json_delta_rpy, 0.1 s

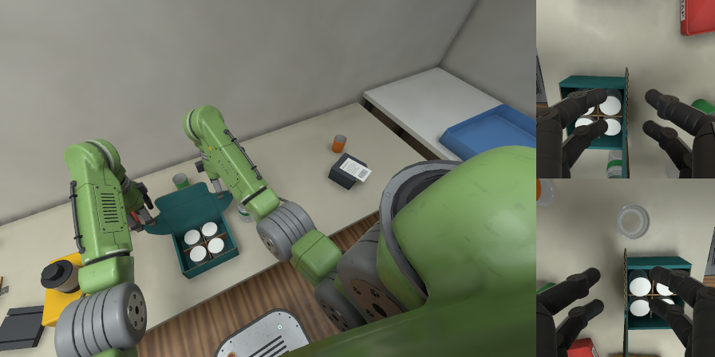R 541 -109 237, 0 0 -100, -100 3 0, 49, tips 19 -32 147, 18 33 147, -18 33 147, -18 -32 146. L 547 129 237, 0 0 -100, 100 -2 0, 37, tips 19 27 147, 18 -27 147, -18 -26 147, -18 27 147. Base. Camera 96 -35 855, 52 -28 -81, -48 -88 0

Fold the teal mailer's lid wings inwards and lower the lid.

{"right": {"position": {"x": 0.9, "y": 1.2, "z": -7.7}, "rotation": {"roll": 0.0, "pitch": 0.1, "yaw": -0.4}, "grip": 0.34, "thumb": {"thumb_x": 0.0, "thumb_y": 6.0, "thumb_z": 0.0}, "index": {"index_x": 0.0, "index_y": -4.9, "index_z": -0.1}, "middle": {"middle_x": 0.0, "middle_y": -4.2, "middle_z": 0.0}, "ring": {"ring_x": 0.0, "ring_y": 3.6, "ring_z": 1.0}}, "left": {"position": {"x": 1.5, "y": 0.9, "z": -7.5}, "rotation": {"roll": 0.2, "pitch": 0.5, "yaw": 0.0}, "grip": 0.25, "thumb": {"thumb_x": 0.0, "thumb_y": -5.7, "thumb_z": 0.7}, "index": {"index_x": 0.0, "index_y": 5.3, "index_z": -0.1}, "middle": {"middle_x": 0.0, "middle_y": 5.3, "middle_z": -0.1}, "ring": {"ring_x": 0.0, "ring_y": -5.3, "ring_z": -0.1}}}
